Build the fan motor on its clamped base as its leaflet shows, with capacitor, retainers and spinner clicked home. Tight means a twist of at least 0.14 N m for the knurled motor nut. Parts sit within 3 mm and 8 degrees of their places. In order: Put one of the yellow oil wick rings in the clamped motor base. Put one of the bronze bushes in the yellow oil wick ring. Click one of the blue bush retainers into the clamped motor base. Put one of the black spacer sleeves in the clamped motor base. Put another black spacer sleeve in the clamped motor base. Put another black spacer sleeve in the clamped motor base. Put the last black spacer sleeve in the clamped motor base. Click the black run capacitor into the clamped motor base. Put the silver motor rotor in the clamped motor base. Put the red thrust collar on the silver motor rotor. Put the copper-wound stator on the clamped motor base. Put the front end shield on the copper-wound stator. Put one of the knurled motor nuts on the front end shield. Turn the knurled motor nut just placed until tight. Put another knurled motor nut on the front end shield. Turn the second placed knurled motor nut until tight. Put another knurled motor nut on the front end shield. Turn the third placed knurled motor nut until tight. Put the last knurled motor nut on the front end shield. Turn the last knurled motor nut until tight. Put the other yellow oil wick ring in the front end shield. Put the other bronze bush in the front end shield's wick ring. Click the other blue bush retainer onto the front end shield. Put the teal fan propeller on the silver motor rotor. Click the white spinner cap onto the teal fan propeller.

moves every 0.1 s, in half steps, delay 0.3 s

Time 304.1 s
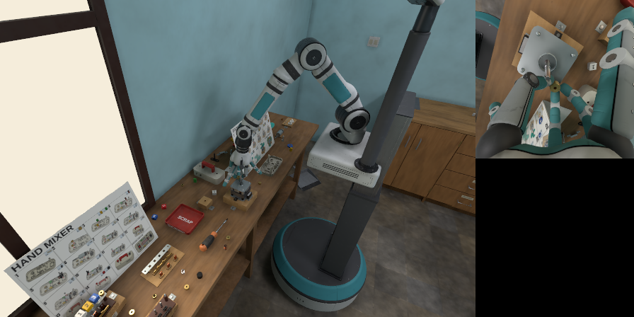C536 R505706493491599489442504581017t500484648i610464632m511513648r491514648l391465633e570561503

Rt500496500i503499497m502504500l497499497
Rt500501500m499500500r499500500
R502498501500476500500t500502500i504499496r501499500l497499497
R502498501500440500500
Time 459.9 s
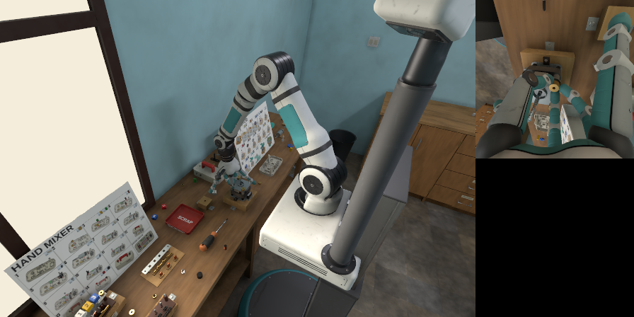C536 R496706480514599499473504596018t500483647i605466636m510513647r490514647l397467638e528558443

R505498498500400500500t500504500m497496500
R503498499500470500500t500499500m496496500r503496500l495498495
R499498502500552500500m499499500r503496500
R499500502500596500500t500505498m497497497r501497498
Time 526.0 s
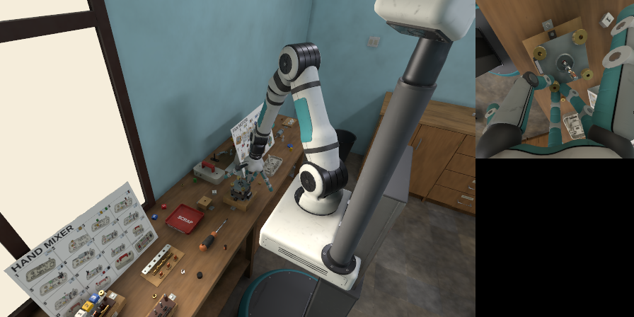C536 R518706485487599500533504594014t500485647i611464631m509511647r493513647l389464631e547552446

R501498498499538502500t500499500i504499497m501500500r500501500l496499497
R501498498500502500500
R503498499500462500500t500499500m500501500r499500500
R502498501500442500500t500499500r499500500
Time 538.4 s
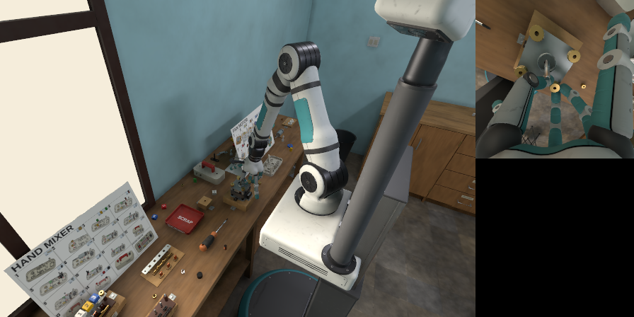C536 R517706485489599508581504558017t500484647i606466636m510512647r492515647l396466636e546551444

Rt500495500i505498495r496503500l496499496
Ri505498495r498501500
R503498499500488500500t500501500m499500500r501498500l494498494
R502498501500462500500i503499498m499499500r501498500
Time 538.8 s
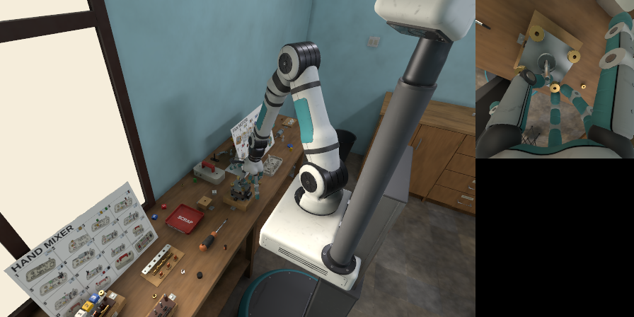C536 R517706485489599508581504558024t500480647i607466635m512515646r489517646l392465634e546551444

R502498501500442500500l494498494
R504500501500436500500l496499496
R502500501500426500500
R502500501500414500500
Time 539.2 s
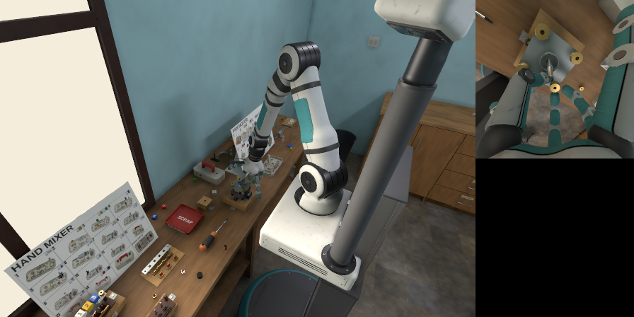C536 R517706485488599507573504569026t500479647i612464630m512517647r488517647l391465633e546551444

R502498501500406500500
R501498503500394500500
R499498502500386500500t500503500m498497500r502498500
R500500500500386500500t500506500m497495500r503496500
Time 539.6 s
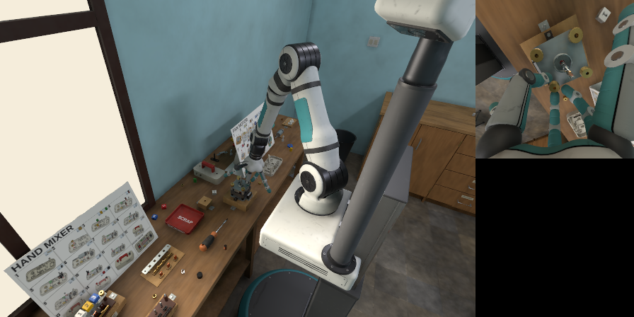C536 R518706485486599499523504597025t500480647i613463629m512517647r488517647l391465633e547552447

R500500500500420500500m497495500r503496500
R503498499500502500500t500506500m496495500r503495500
R503498499500572500500t500501499m496495499r503495499
R503498499500604500500t500503498m498498498r501498498
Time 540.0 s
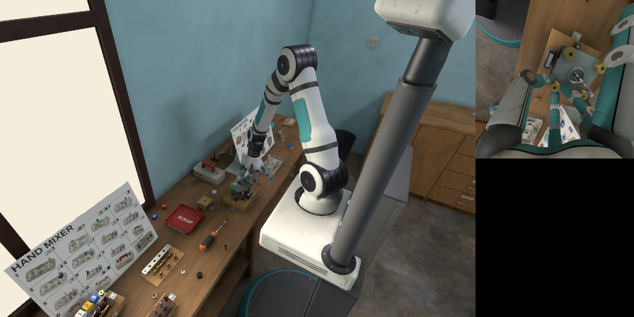C536 R518706486491599489442504582020t500482647i613463629m511515647r489515647l391465633e546554449

R503500497500610500500t500507496i498501502m496495496r503496497l498499498
R503500497500604500500t500512494i494502505m494493494r505493495l501500501
R501498496500596500500t500512494i494502505m492492494r506492495l504501503
R501496496500586500500i494502505l505502504
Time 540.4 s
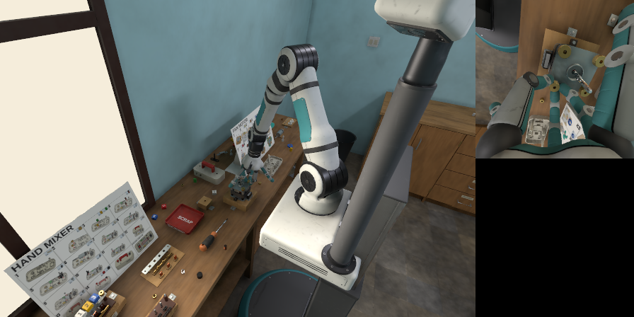C536 R517706486488599493475504597015t500484647i613463629m509511648r491512647l391465633e546554448

R501498498500576500500i494502505r506491495l506502504
R501498498500570500500i494502504r505492495l506502504
R503496499502556501500t500505498i499500501m497496498r503496498l501500501
R503498499501538503500t500500499i504499497m501500500r501500500l496499498
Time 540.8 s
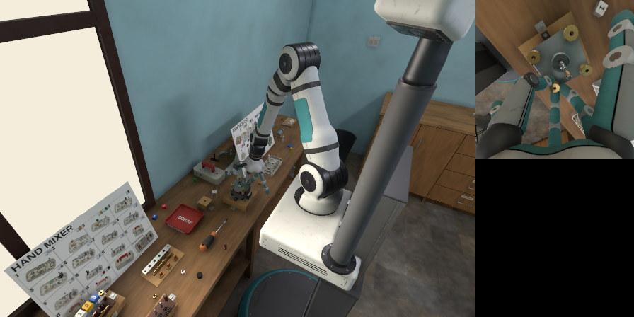C536 R518706485487599502547504588013t500486647i607465634m509511647r491513647l395466636e547552446

R501498498499502502500t500500499r500501500
R502498501500462500500t500499500m500501500r499501500
R502498501500442500500t500499500l498499498
R502498501500434500500t500498500m501501499r499501499
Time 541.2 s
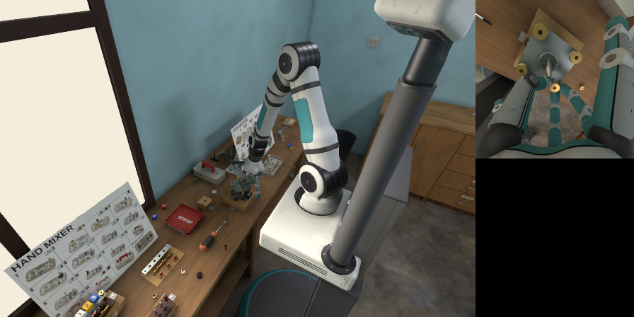C536 R518706485488599508579504561015t500485647i604466636m510512647r491513647l397467638e546551444

R502500501500424500500t500495499m503504499r497504499l496499497
R501500503500414500500t500496500i503499497l497499498
R501498503500402500500i504498496m501503500r498502500l496499497
R502498501500392500500i505498496l496498496
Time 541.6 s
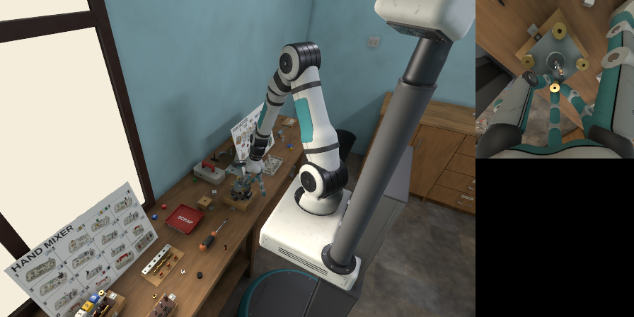C536 R518706485486599503551504586018t500483647i607466634m510513647r490514647l397467638e547552445

R500500500500386500500t500504500i504498497m497497500r502497500l493497493
R499500502500384500500t500506500m497496500r503496500
R500498500500434500500m497496500r503496500
R503498499500522500500t500506500m497496500r503496500l495499495
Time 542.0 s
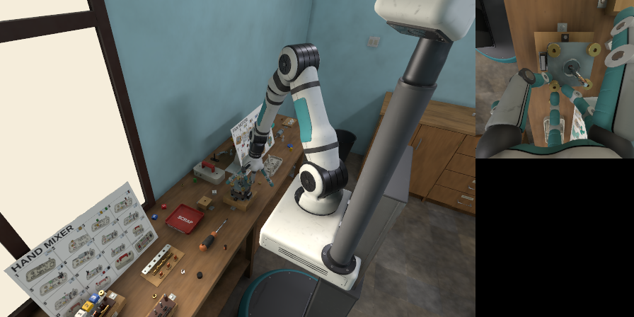C536 R518706485488599493479504598026t500479647i611464631m512516647r487517646l393465635e547553448

R503498499500582500500t500500499i501500499m497496500r503496500
R503498497500606500500m499499499r503496500
R503498497500610500500t500505498m497497498r501498499
R503500497500604500500t500510496i500501500m495495496r503495496l497499497
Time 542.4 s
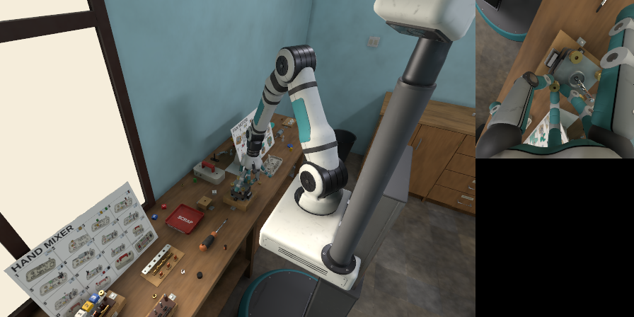C536 R518706486492599489442504581016t500484648i611463630m509513647r490513647l392465633e546555450

R501500496500594500500t500514494i497501503m494492495r503491494l501500501
R501498496500582500500t500514493i494502505m494491494r503490494l504501503
R501498496500574500500i494502505r503489494l505502504
R503498499500570500500t500510495m495492496r503490495
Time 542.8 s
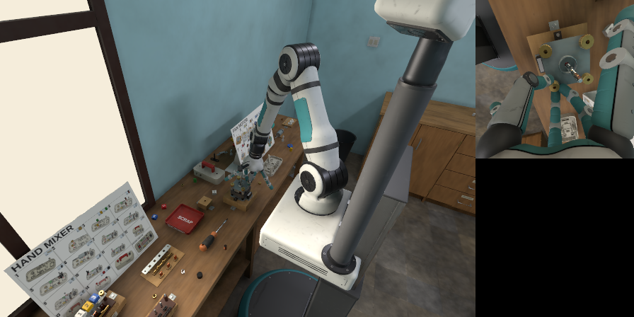C536 R518706486486599498519504598014t500485647i610464632m509511647r493513647l392465633e547553447

R503498499500552500500t500504498i501500500m498497498r501496498l499500500
R501498498502532501500t500500499i504499497m500501500r500501500l497499497
R503498499502494501500t500499500
R503498499500456500500m501501500r499500500
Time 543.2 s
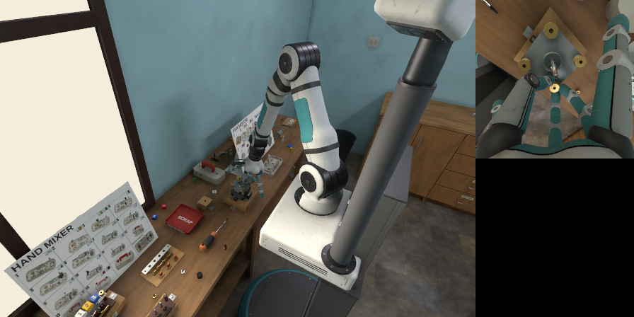C536 R518706485488599506571504570013t500486647i604467637m508511647r493513647l396467637e546551445

R502500501500440500500t500499500r499500500
R502500501500432500500t500498500m502501500r498502500
R502498501500420500500t500495499i501499499m503504499r497504500l495498496
R501498503500412500500i503499497m503504499r497502500l493497494
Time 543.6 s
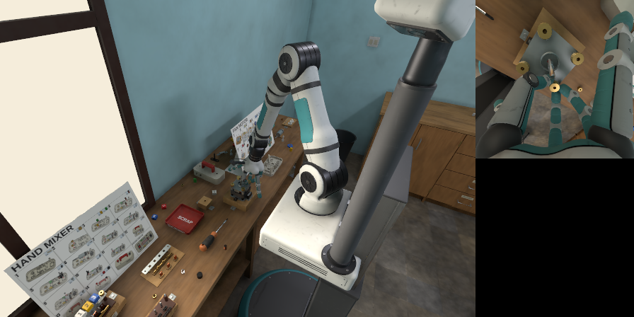C536 R518706485487599506569504572017t500484648i607466634m509513647r492515647l397467638e546551444

R501498503500402500500i504498496m502503500l494498495
R501498503500390500500t500501500i504498496m499500500r499498500l492497493
R500500500500386500500t500505500m497496500r502495500
R500500500500388500500t500505500r503495500
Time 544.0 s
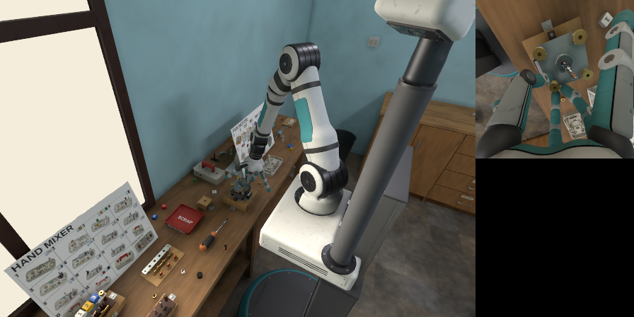C536 R518706485486599498516504599024t500480647i608465633m512516646r490518647l395466636e547552447

R500498500500450500500t500505500m497496500r503495500
R503498499500536500500t500505500m497496500r504495499
R503498499500590500500t500500499m497496500r501499499
R503498497500610500500t500502499m499499500r501497499
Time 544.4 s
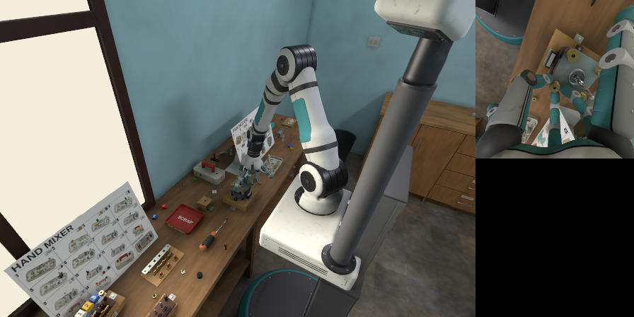C536 R518706486492599489436504577019t500483647i610464632m510514647r490514647l388463630e545555450

R503500497500608500500t500507497m497497497r503494497
R503500497500600500500t500511495i499501501m494494495r505491495l503501503
R501498496500592500500t500513493i495502504m493492493r506489493l507503506
R501498496500582500500i493502506r506490494l507503507
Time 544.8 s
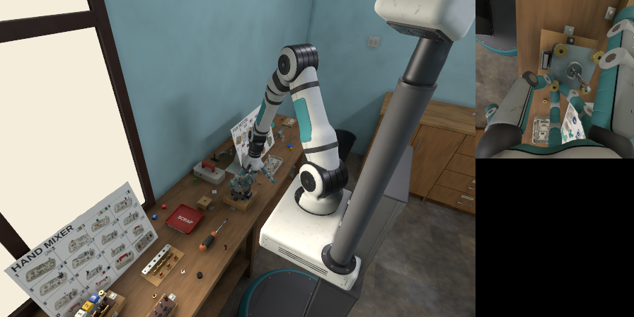C536 R517706486488599494484504599016t500483647i610464631m509512648r491513648l388463629e547553448

R501498498499574502500i494502505l506502505
R501498498499566502500t500508495i498501501m494494496r505492495
R501498498500548500500t500503499i502500499m498498499r502497499l499500499
R501498498500524500500t500499500i504499497m500501500r499500500l496499497
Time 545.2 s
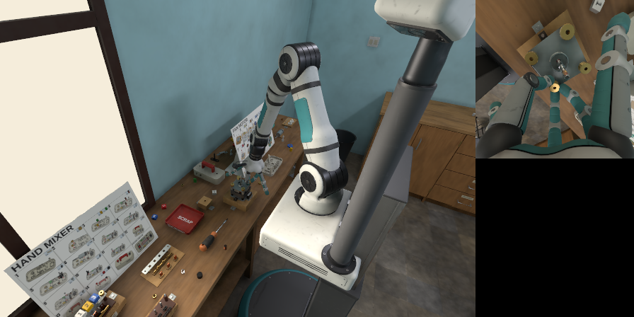C536 R518706485487599503552504585013t500486647i604466637m509511646r492512647l393465634e547552446

R503498499500486500500r499500500l496499497
R502498501500452500500t500499500m500500499r499500500l496499497
R502498501500438500500m500501500r499501500
R502500501502430501500t500497500m502502500r499503500
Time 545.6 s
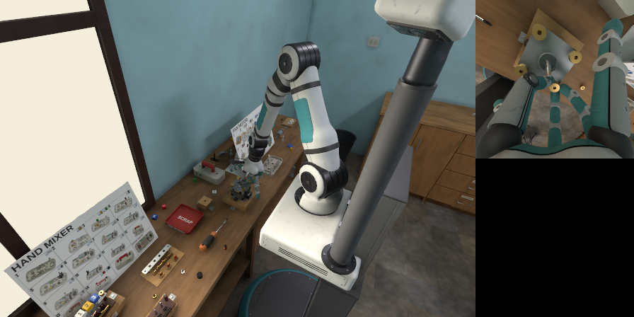C536 R518706485488599508579505561015t500485647i602467639m510512647r491513648l396466637e546551444

R502500501500420500500t500496500i503499498m503504500r497505499l498499498
R501498503500410500500i505498496r498503499l496498496
R501498503500398500500m501502500
R499498502500390500500t500503499i506498494m499499500r501497499l495498495
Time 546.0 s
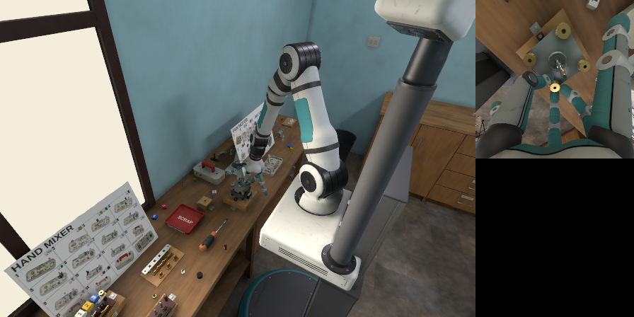C536 R518706485486599503545504589019t500483647i605466636m510514647r490514648l393466634e547552446

R500500500500386500500t500506499m497497500r503495499
R500500500500394500500m497496500r503495500
R500498500500466500500t500505500m497496500r503496500
R503498499500552500500t500499500m497496500r503496500
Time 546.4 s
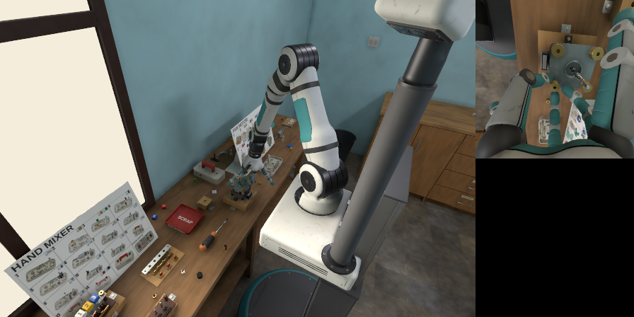C536 R518706486489599492470504595024t500480647i610464632m512516646r488517647l392465633e546554448

R503498499500596500500m497496500r501500500
R503498497500610500500t500505497i499500501m498498498r502497498
R503498497500608500500t500511495i497501503m496496496r503494496l499500499
R504500495500600500500t500514493i494502505m495494494r504490494l502501502
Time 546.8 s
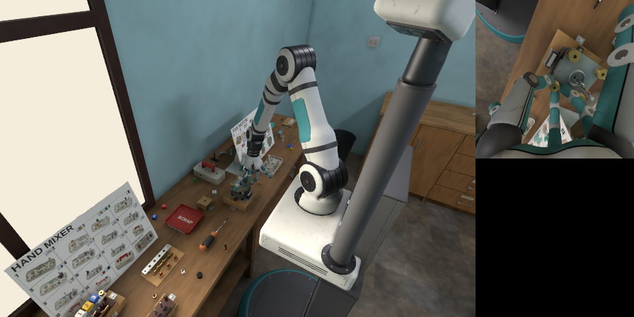C536 R518706486491599490448504585016t500484647i613464629m510513647r491513647l391464633e546554449

R503498497500590500500t500512494i494502505m495493495l505502504
R501498498499578502500i494502505r503489494l505502504
R501498496502570501500i494502505l505502504
R503498497502564501500t500507496i497501502m497496497r502492496l502501501
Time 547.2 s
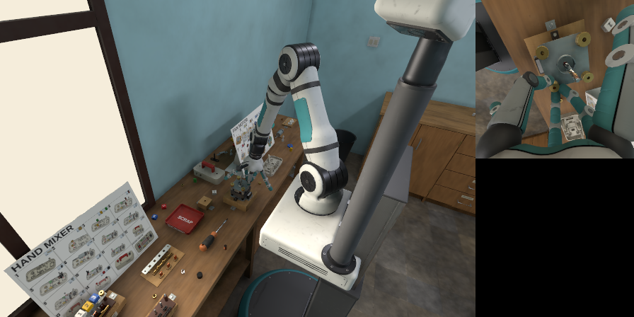C536 R518706485487599499526504596013t500486646i610464631m509511646r493513647l392465634e547552447

R501498498500546500500t500502499i502499498m499499499r500498499l499499499
R501498498500526500500t500499500i504499497m500501500r500501500l497499498
R503498499500512500500
Rt500499500m501500500r499500500
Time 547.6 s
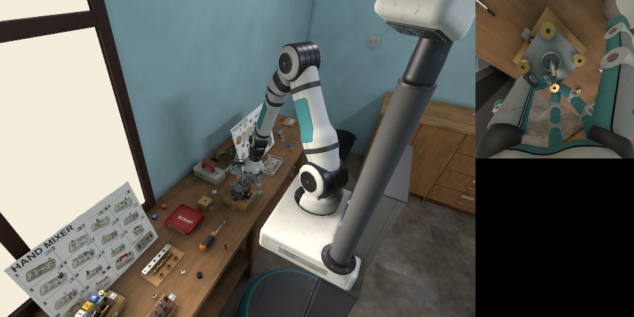C536 R518706485488599507574504568013t500485646i603467637m509511646r493513646l398467638e546551445

Rt500499500m501501500
Rt500496500m502503500r497503500
Rt500494500i502499498m503505500r496504500l497499497
Ri504499497r496503500l495498495
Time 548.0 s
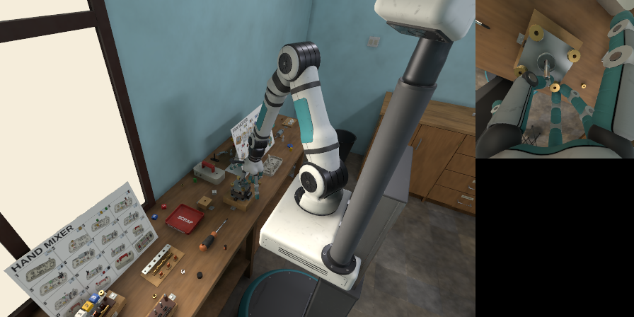C536 R518706485489599508581504558017t500484647i607465634m510513646r492515647l395466636e546551444

Rt500498500i504498496r497501500l494498494
Ri503499497m500501500l495498495
Ri502499498r499499500l496499497
R500498500500492500500
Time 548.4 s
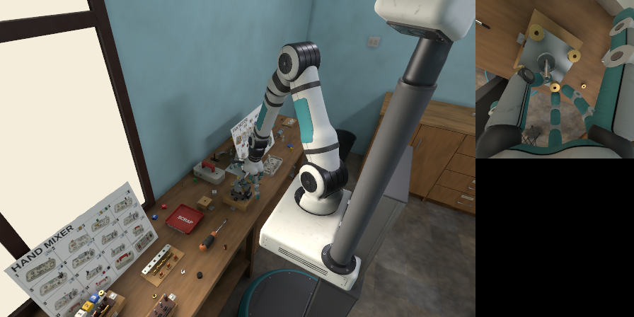C536 R518706485489599508581504558027t500478647i610464632m513517646r488518647l392465633e546551444

R500498500499458497500
R502498501499426496500
R502498501499416496500
R502498501499414497500
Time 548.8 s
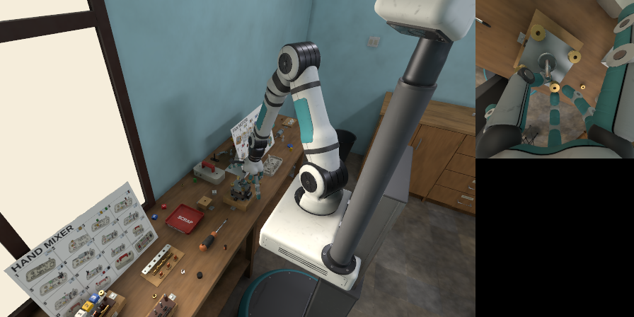C536 R517706485489599508577504564028t500478647i613463629m512518646r487517647l387463629e546551444

R502500501498410499500
R502500501497408501500
R501498503497408503500
R502498501498414506500t500502500m500499500r501499500
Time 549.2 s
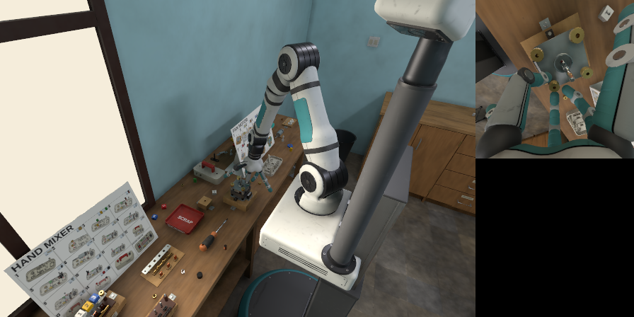C536 R518706485489599499522503597027t500478647i613463629m512518646r487517647l387464629e546552446

R502498501499444504500t500505500m498496500r503496500
Rt500505500
Rt500505500m497496500r504495500
Rt500505500m497496500r504495500
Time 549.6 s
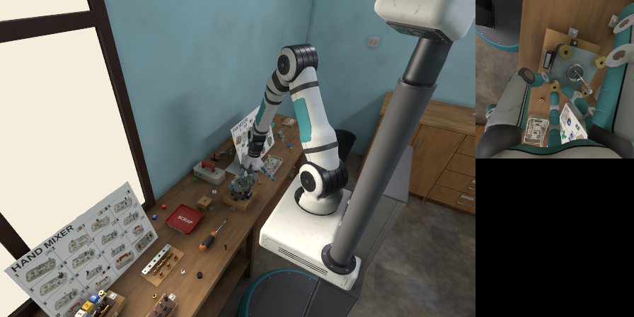C536 R518706486490599491458504591026t500479647i613463629m512517646r487517647l387464629e546554449

Rt500501500m497496500r504495500
Rm497496500r501499499
R501500498t500508496m497496497r504494496
Rt500523486i495502504m490486489r511484488l503501502
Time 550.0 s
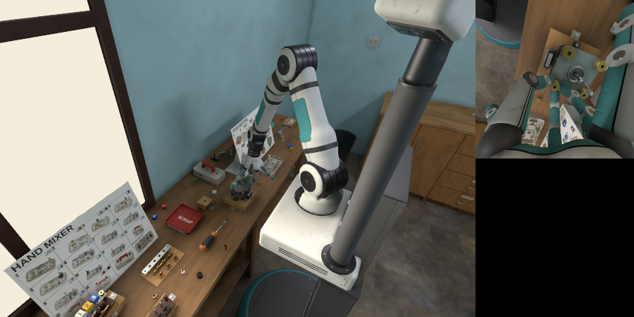C536 R518706486490599490455504589015t500484648i613463629m510513647r491512648l387464629e546554449

Rt500528480i494502505m486482484r515479483l506502505
Rt500526481i494502505l506502505
Rt500525482i494502505r515480483l506502505
R502498501500502500500i494502505l506502505
R502498501500520500500i494502504l506502505
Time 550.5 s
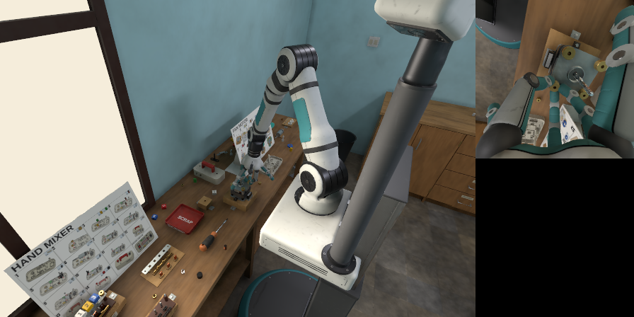C536 R518706486490599490455504589012t500486646i609465632m509511646r491511647l391465632e546554449

R503498499500542500500i494502504r515480484l506502504
R503498499499552502500i494502504l506502504
R504498499499554502500t500528479i493502504m484480482r516478481
R505498498500554500500t500531476i493502504m482478479r518476478l505501503
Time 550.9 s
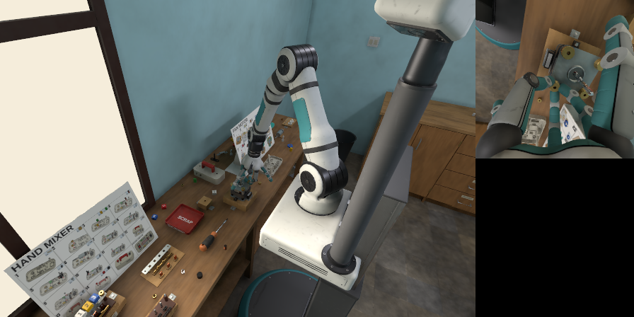C536 R518706486490599491461504592011t500486646i602467638m509511646r492511647l397467638e546554449

R503498497500554500500t500533472i493502504m480476476r519473475
R503498497500554500500t500533473i495502503
R505498498500554500500
R506498496500554500500m479476476
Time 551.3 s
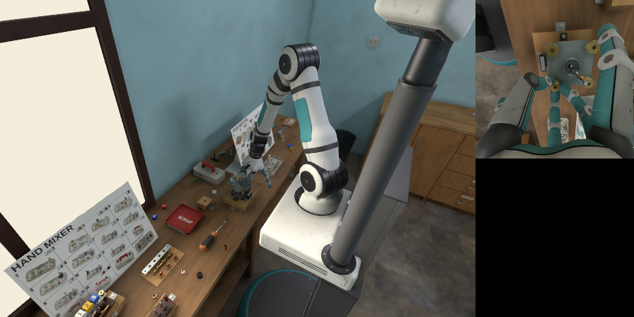C536 R518706485487599496501504600011t500487646i594469642m509511646r492511646l403469642e547553448

R504498495500550500500
R503498497500532500500
hold
hold
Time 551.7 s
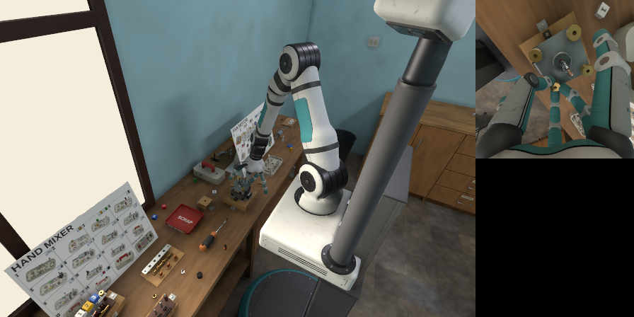C536 R518706485486599502542504591011t500487646i590471645m510510646r493511646l406469643e547552446

R505498498t500528480m482480482r515478482
Rt500511493m492492494r506491494
Rt500499500m499500500r499500500
Rm500501500
Rr500501500
Rt500500499m500500499r500501499
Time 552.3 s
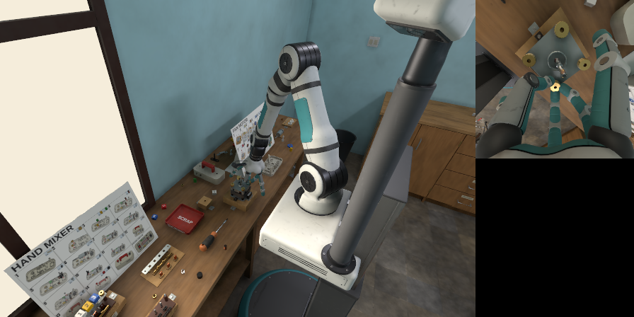C536 R518706485487599504555504584012t500486646i590471645m510511646r493511646l406469643e547552445

Rt500498499m501502499r499502499
Rt500495499i507498496m502505499r496505500l495498497
Rt500494500i513496492m501506499l489497493
Rt500497501i513496492l489497493
R501498498500496500500i513496491m500501501l492498494
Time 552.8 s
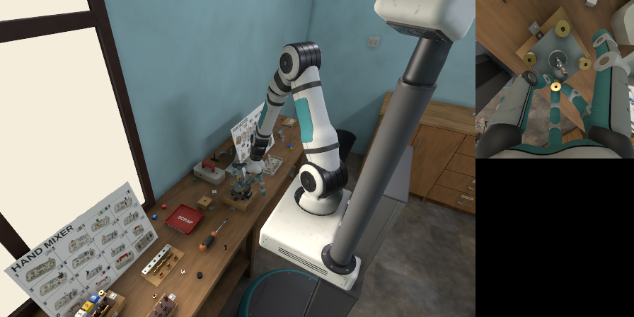C536 R518706485487599504554504584017t500483646i590471645m512513647r492513646l406469643e547552445

R500498500500466500500i510496492r499500500l495498496
R499498504501430498500i509497493r499500500
R499498504499412497500i506498495l496499497
R499498502499410497500l496499496
